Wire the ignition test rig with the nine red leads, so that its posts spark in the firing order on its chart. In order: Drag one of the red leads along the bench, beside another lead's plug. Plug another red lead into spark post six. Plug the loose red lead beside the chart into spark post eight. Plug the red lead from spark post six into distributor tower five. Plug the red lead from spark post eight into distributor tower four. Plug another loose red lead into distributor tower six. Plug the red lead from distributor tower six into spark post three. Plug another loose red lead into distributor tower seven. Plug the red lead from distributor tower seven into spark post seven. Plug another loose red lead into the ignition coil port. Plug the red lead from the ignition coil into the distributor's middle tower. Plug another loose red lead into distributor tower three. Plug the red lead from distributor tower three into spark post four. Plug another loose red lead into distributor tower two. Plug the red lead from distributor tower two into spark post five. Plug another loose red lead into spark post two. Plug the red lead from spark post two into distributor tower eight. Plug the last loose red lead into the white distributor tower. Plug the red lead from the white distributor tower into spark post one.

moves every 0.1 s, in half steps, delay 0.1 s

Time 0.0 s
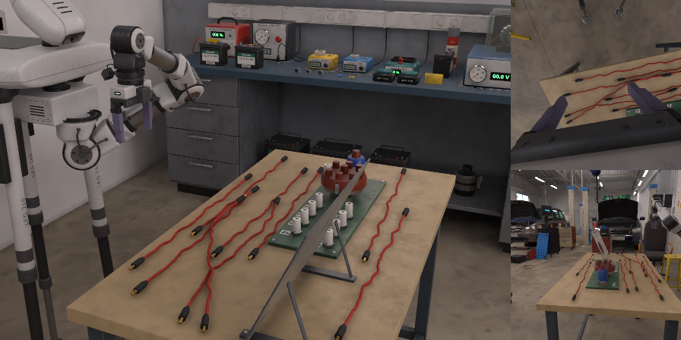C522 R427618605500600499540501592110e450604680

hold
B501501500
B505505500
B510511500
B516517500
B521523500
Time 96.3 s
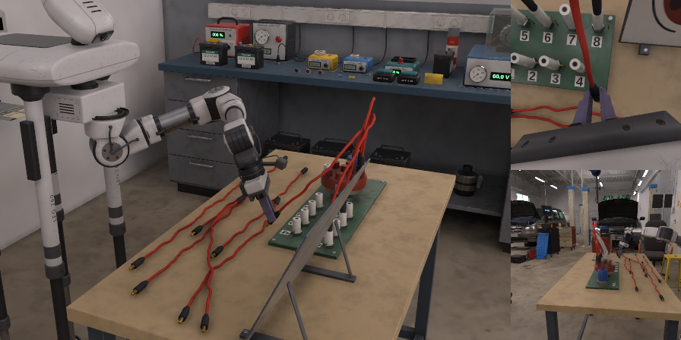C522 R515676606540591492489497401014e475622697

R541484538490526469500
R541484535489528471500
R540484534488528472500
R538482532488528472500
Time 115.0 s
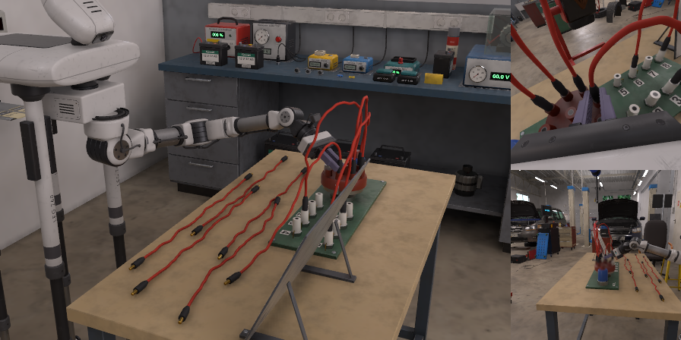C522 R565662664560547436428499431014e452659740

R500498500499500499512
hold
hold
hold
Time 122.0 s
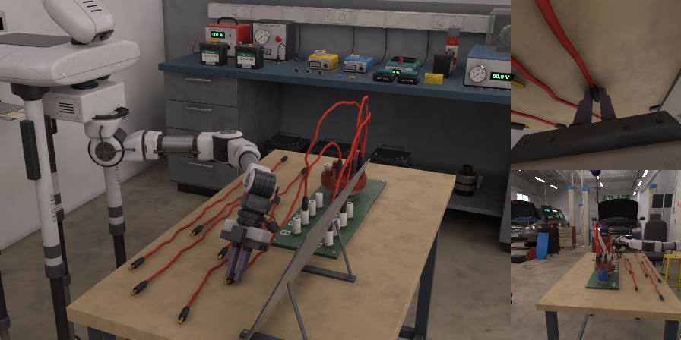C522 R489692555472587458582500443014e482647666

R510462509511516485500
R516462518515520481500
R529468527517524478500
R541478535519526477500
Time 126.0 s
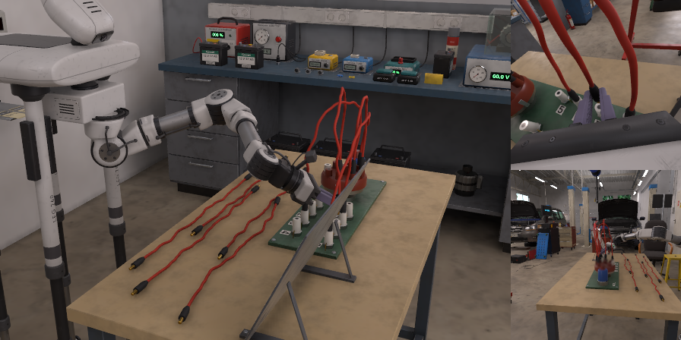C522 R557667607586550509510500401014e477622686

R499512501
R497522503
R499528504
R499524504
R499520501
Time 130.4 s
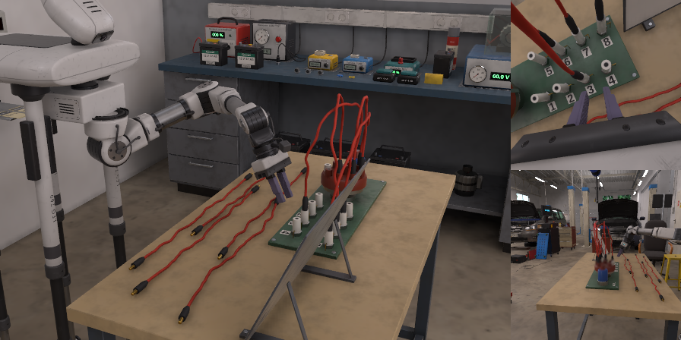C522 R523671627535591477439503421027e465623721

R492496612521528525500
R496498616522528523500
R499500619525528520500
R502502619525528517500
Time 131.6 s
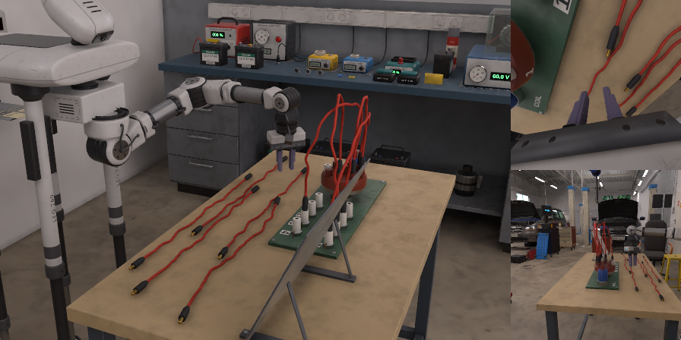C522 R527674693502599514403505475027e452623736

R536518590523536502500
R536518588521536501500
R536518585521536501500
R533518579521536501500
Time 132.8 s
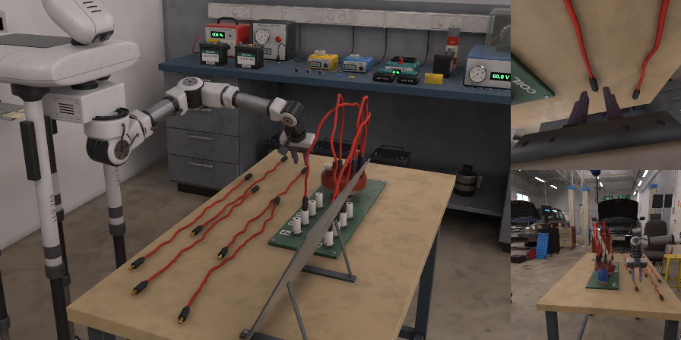C522 R542683732520587545408500539027e448624740

hold
hold
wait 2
R504516504
R510530509
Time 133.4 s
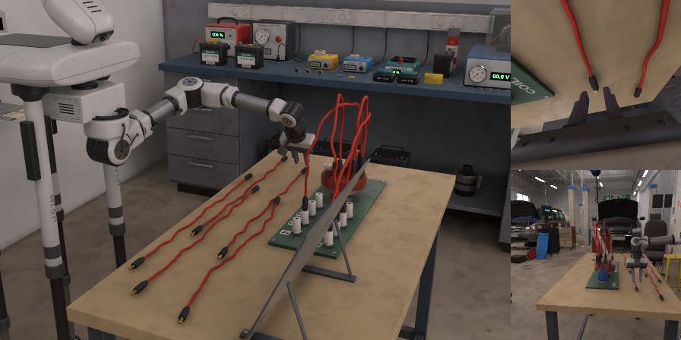C522 R543684733521587546409500541027e448624740

R512538514
R509536514499498501500
R506528514
R506520511
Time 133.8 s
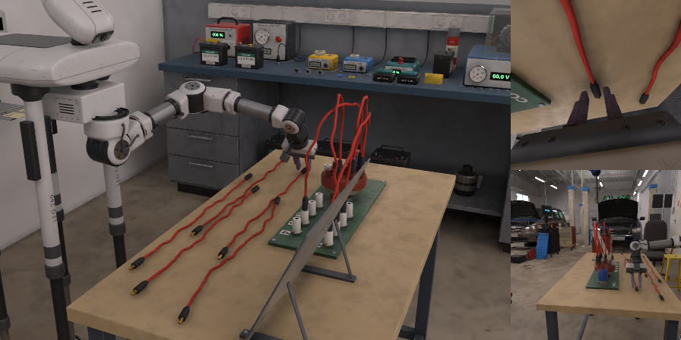C522 R545691735520587545408500540027e449628740

R503512506
hold
hold
R500500500501500499473
hold
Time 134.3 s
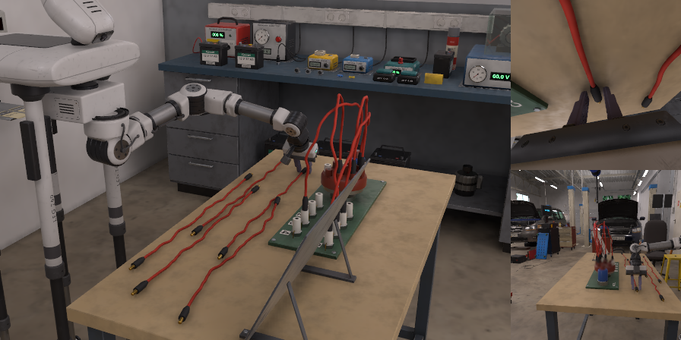C522 R545693736520587545408500540027e450629740

hold
hold
hold
hold
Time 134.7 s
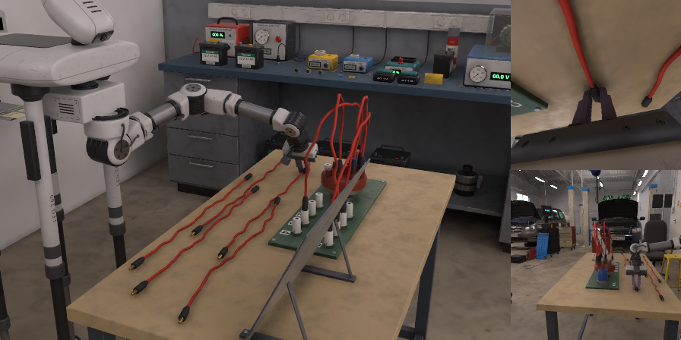C522 R545693736520587546408500540014e450629740

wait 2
R500480500499500501500
R500462503497498500500
R502450510490492499500
R505456518482484499500
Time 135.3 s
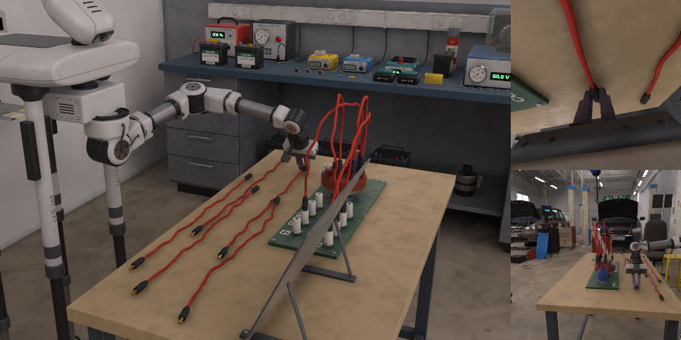C522 R546689736520587545408500540014e449628740

R507462525475476501500
R508468527472474501500
R508470527470472500500
R511470526469472498500
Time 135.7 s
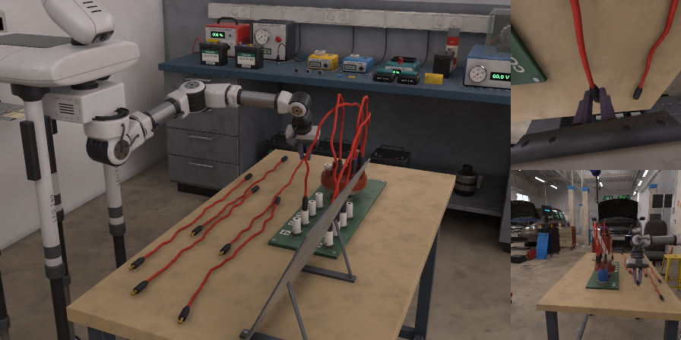C522 R546682741514593534404505526014e450627739

R511470526469472498500
R510472528470472500500
R510470525470472500500
R509472519470472500500
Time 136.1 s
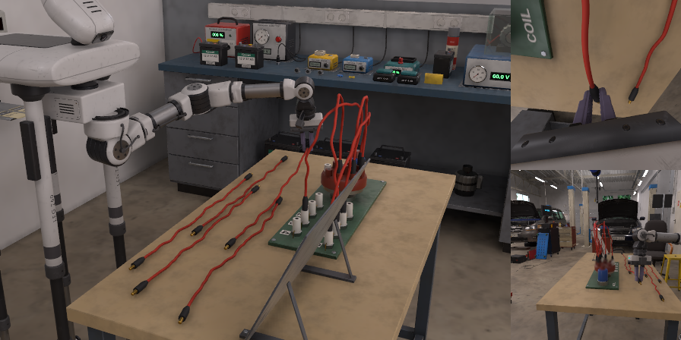C522 R548676746510598515401509505014e453629737

R506474511472472498500
R503478503472472498500
R501482493470474500500
R501484484469474498500
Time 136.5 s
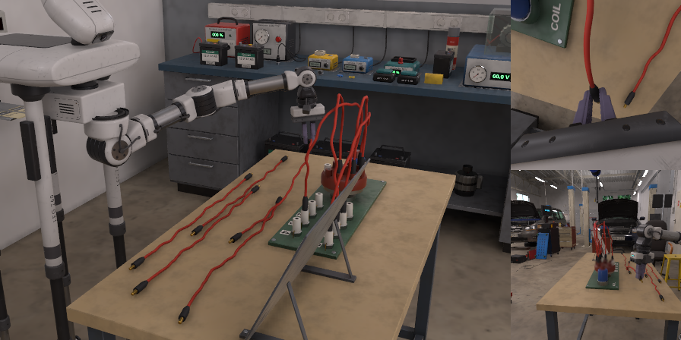C522 R549671749509600497402509484014e457629733

R502488474469474498500
R504486466467474497500
R512482457464478497500
R522476452463484493500
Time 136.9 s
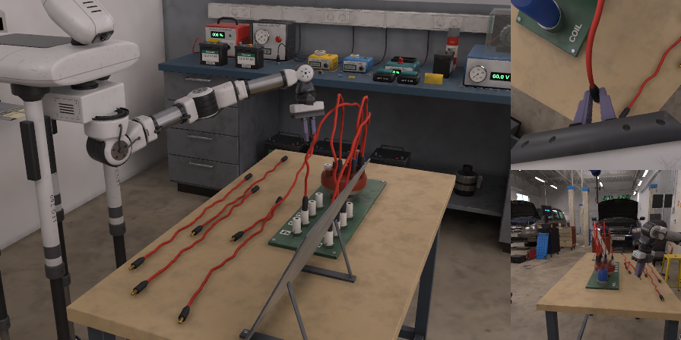C522 R550668745513596477406504465014e458631732

R533472446461490489500
R541468443461494486500
R548462439461496483500
R554460435462494482500
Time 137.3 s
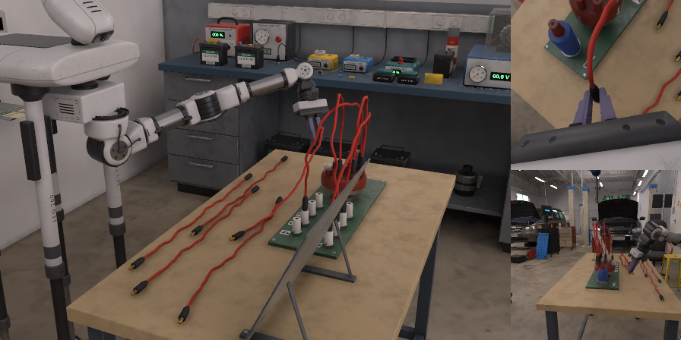C522 R556663735521586454410500457014e461633729

R555460437467488480500
R557460438471482481500
R554464444475474483500
R553468445480468484500
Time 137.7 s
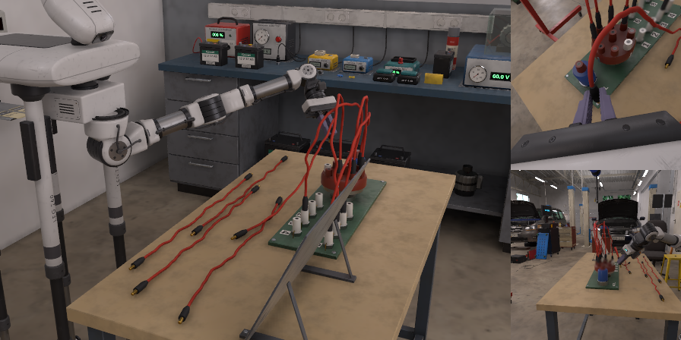C522 R567655722536570439413500450014e464634726

R552478447481466485500
R549484447481466485500
R543496453484470488500
R537504460488474489500
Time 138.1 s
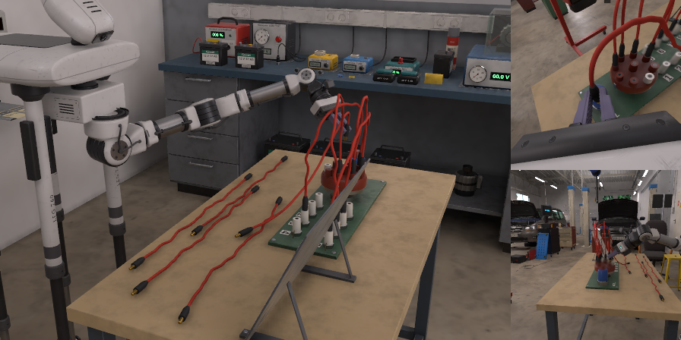C522 R578650711556558440426501432014e459640733

R526506472491482492500
R516506482494490495500
R508502491497496497500
hold
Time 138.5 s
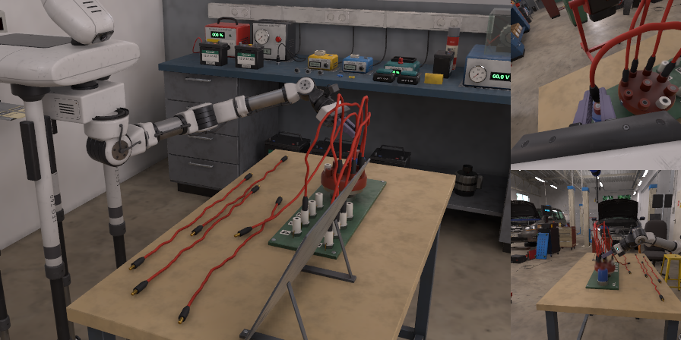C522 R583650706566550445436500423014e457644736

hold
hold
hold
hold
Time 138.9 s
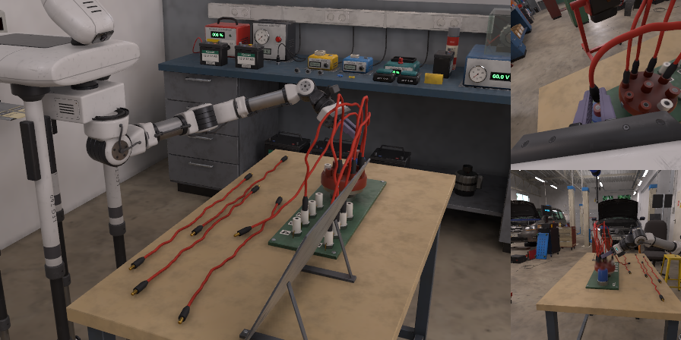C522 R584650705567550445437500423014e457645736

hold
hold
R502512504
R505522507
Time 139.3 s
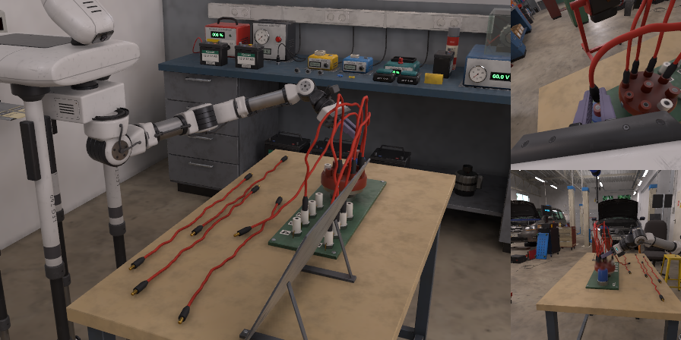C522 R584650705567550445436500423014e457645736

R506530508
R503526506
R500522503
R501516501
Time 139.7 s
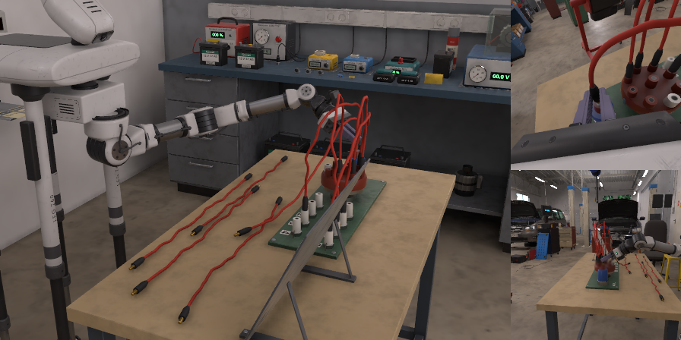C522 R584656706567550445436500423014e458647736

R500516500
R500518500
R500524500
R500528500
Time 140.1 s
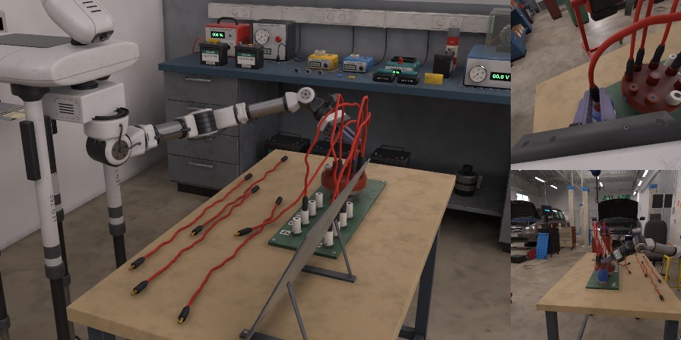C522 R584658706567549445437500423014e457649736

R500528500
R503532500
R503532500
hold
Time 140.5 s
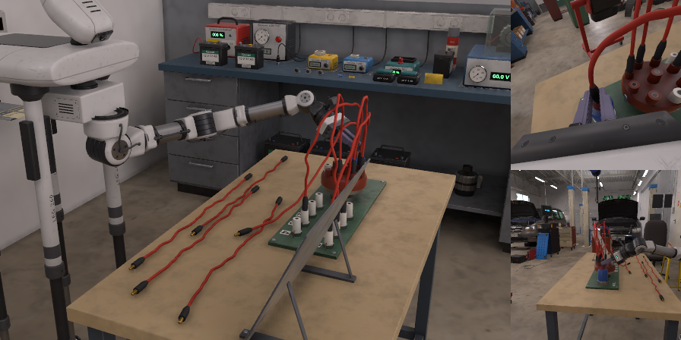C522 R584660707568548445437500423014e457651737

R501514499
R501502499
R501500499502500504500
hold
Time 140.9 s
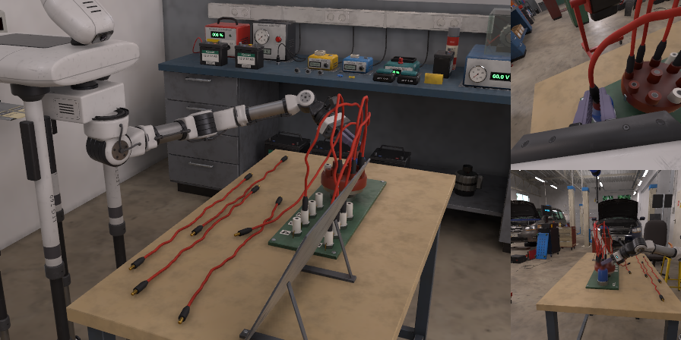C522 R584660706567549445436500423014e457651736

hold
hold
hold
hold
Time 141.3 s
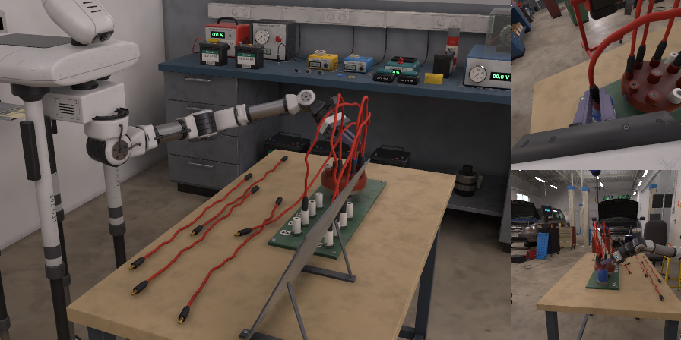C522 R584660706567550445437500423014e457650736

R500500500500500500513
hold
hold
hold
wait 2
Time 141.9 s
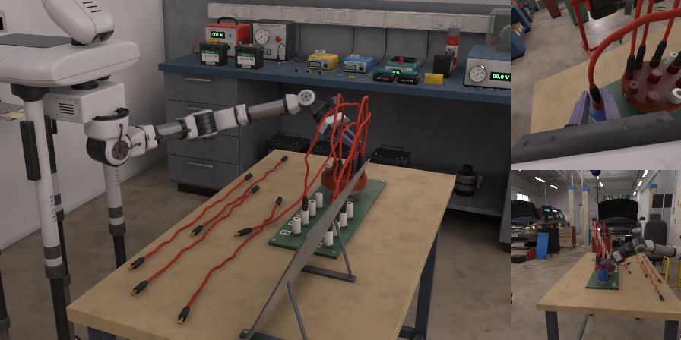C522 R584660706567550445437500423027e457650736

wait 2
R488492510503496506500
R474486520506494511500
R457484520512490516500
R449492511515488522500
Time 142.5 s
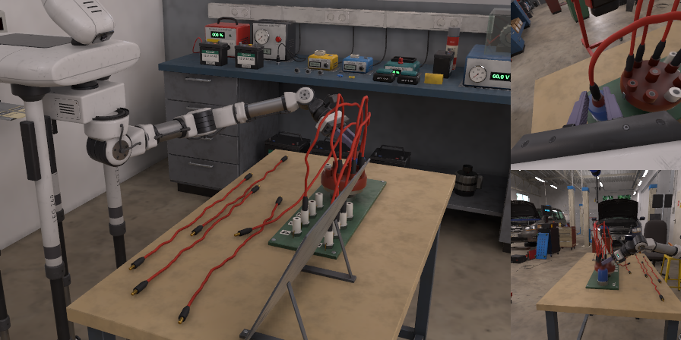C522 R582658708566553447438499421027e455648738

R444504492518486528500
R441514478520484532500
R438522467521484533500
R436522463518482533500
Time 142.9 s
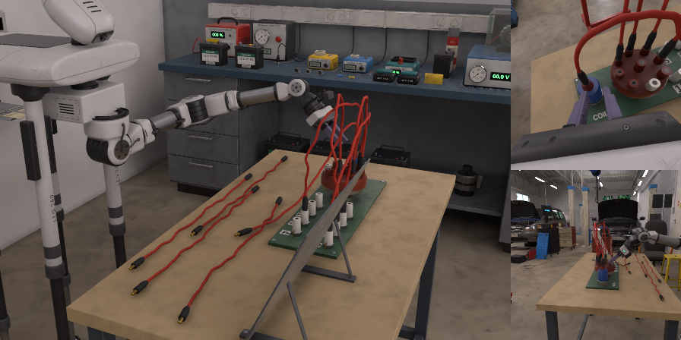C522 R572658707560569460446498416027e449637742

R433522458517480532500e493448493
R431522451515478530500
R430524444514474529500
R428524434511470526500
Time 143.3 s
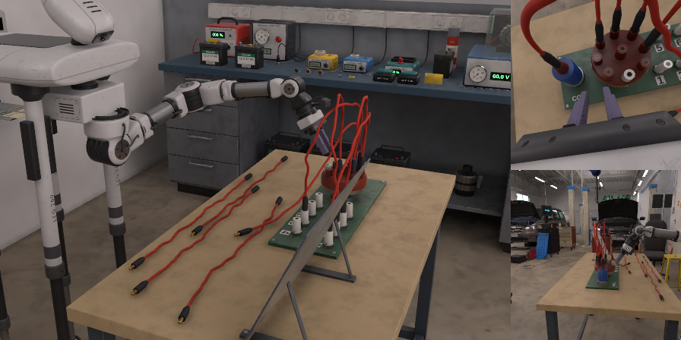C522 R559663698547585476458498409027e447627742

R427526425508468524500e506462479
R427524420506466520500e513480480
R428524415504464520500e525502479
R430524414502464518500e531508475
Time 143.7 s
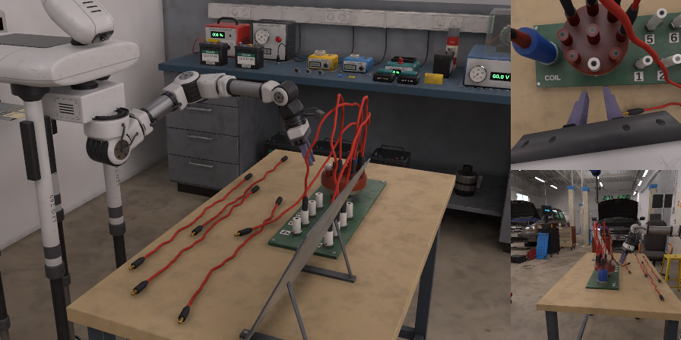C522 R544667684536593490479498402027e447619738

R431526415501464520500e533500467
R430522417499466521500
R430520419497466524500e535504465
R433520422495468526500e540526469
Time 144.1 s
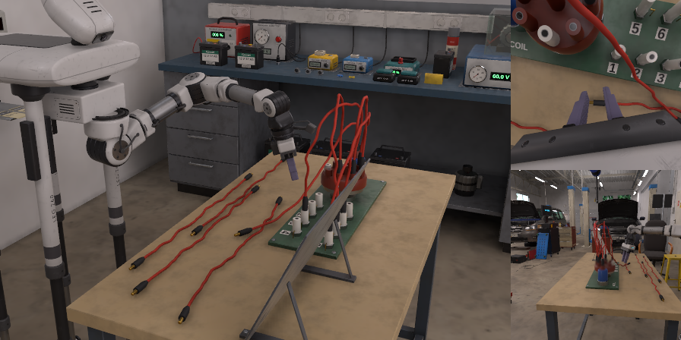C522 R531672666525597498504497400027e453618732

R435520426493470529500e537530472
R436518430490474529500
R439516433490474529500
R442516436489476530500
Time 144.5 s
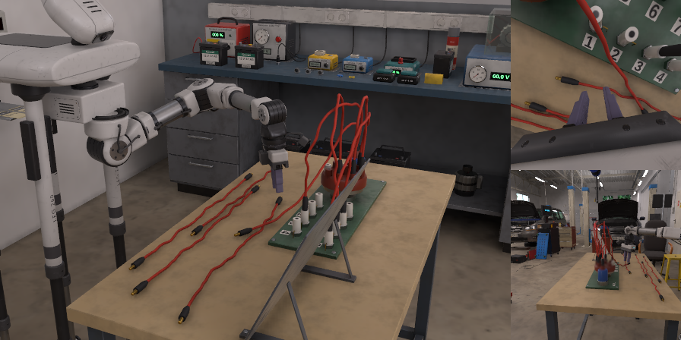C522 R517676651507600497525495403027e461622726

R446514437487476532500
R451514438486476530500
R455514437487476529500
R461516437487476529500
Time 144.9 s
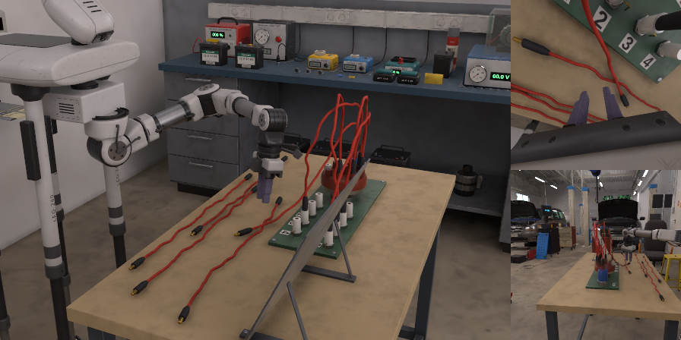C522 R507679638487598488542494409027e465626721

R468514438487478532500
R475514442487478529500
R482514448488480525500
R487512458490484520500
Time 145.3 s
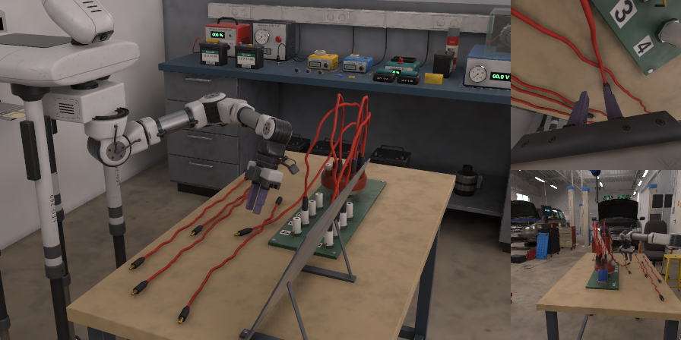C522 R500682626470592476557497418027e470632716

R492506471494490516500
R495504482496492510500
R498502490
hold
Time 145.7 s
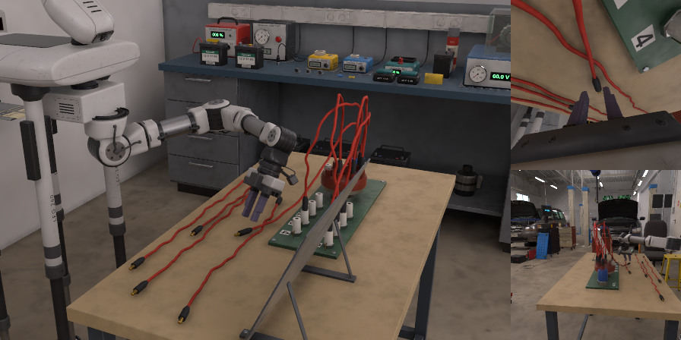C522 R498684619462587468564500423027e472636714

hold
hold
hold
R494514495500502500497
R487528491500502500497
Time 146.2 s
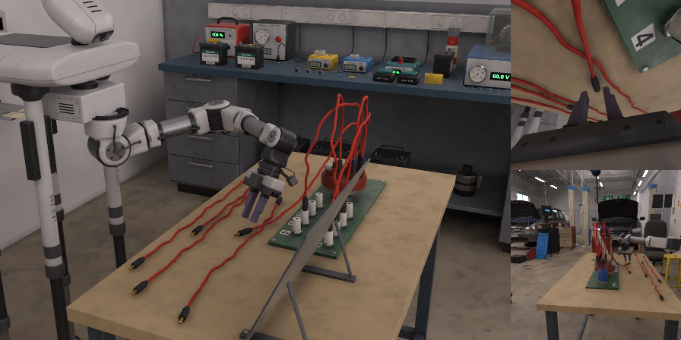C522 R498684619462587468564500424027e472637714

R484536488
R485532489500502500500
R488526492
R490518493
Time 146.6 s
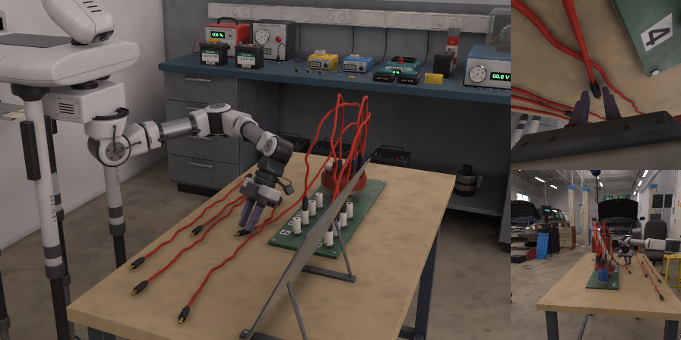C522 R495690616462587468563500422024e472639713

R496510496
R499504499
hold
R501500501500500500476
hold
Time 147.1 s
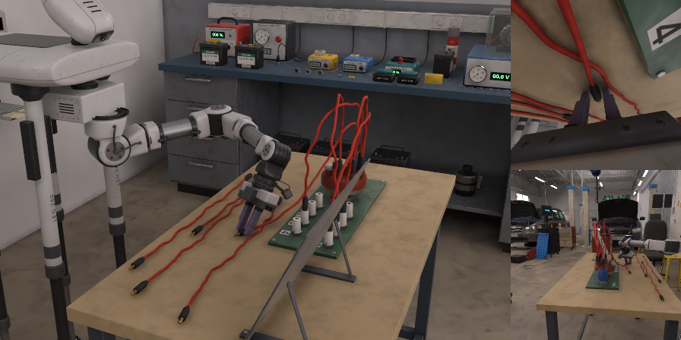C522 R494692616462587468563500422024e473640713

R500500500
hold
hold
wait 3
R501484501501502496500
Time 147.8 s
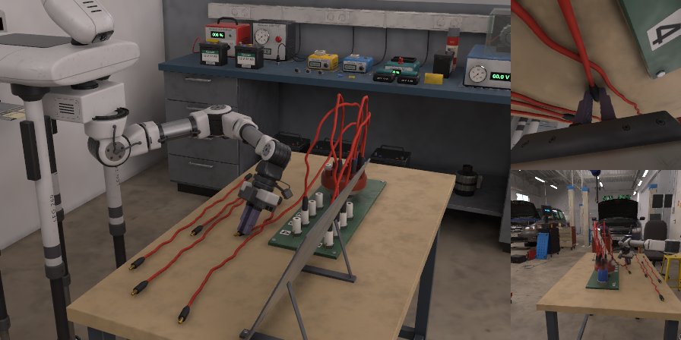C522 R494692616462587468563500422014e473640713

R503468506502506491500
R511460515506512484500
R517468526509518481500
R526478537512522475500
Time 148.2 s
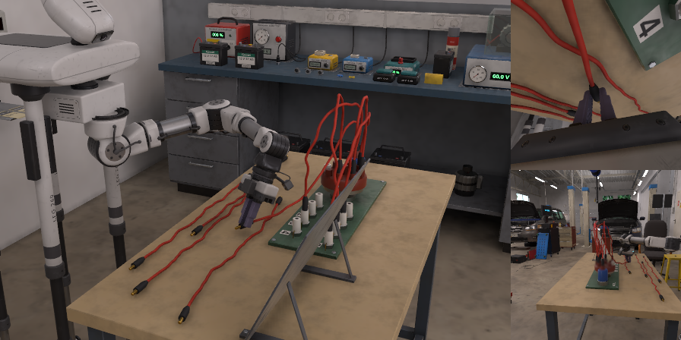C522 R495686618467590473559497419014e472636713

R530488544513524474500
R533492547513524471500e489474509
R533492547514524472500
R536490547513524471500
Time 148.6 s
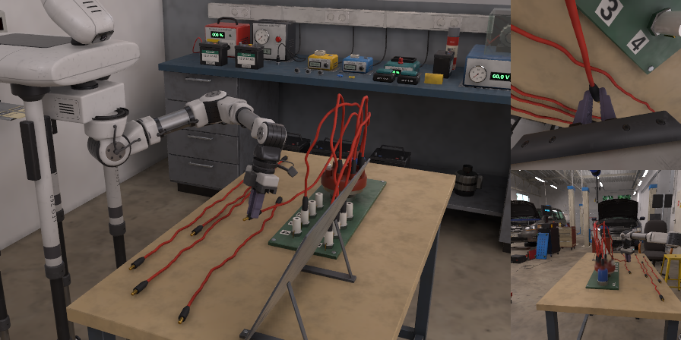C522 R501684626480597486544495410014e470629714

R536488547513526471500
R537488548511524470500
R542484549511524470500
R545480549510524468500
